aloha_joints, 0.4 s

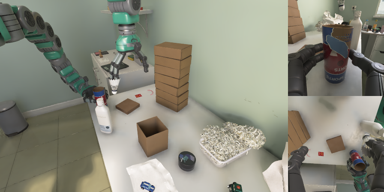R joints -30 19 -4 11 5 26 -153, 631 203 219, 0 1 -100, -99 -15 0, 124, tips 0 -68 146, 12 68 146, -12 79 143. L joints 29 29 22 18 41 35 -76, 500 354 60, 37 -93 0, -93 -37 0, 46, tips 0 32 145, 12 -31 146, -12 -31 146. Camera 458 -348 458, 32 80 -52, 91 -40 -6
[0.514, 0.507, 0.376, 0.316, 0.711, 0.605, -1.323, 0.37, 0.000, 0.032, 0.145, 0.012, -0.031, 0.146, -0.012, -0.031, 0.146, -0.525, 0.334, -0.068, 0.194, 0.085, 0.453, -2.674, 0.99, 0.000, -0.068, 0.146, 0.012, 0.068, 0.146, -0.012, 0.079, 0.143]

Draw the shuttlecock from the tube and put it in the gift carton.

[0.514, 0.507, 0.376, 0.316, 0.711, 0.605, -1.323, 0.25, 0.000, 0.016, 0.141, 0.012, -0.020, 0.144, -0.012, -0.020, 0.144, -0.444, 0.314, -0.030, 0.228, 0.042, 0.430, -2.678, 0.99, 0.000, -0.068, 0.146, 0.012, 0.054, 0.148, -0.012, 0.095, 0.134]
